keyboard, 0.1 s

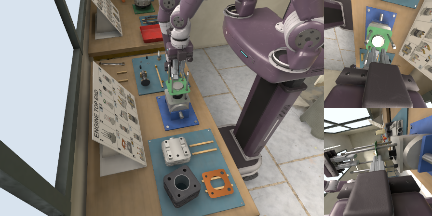R 49 626 734, 4 1 -100, 0 100 1, 1. L 58 534 684, 0 100 0, -98 0 -20, 16. Base. Camera 787, -2 75 66, 100 2 0

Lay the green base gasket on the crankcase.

R> f8 x1 L> r10
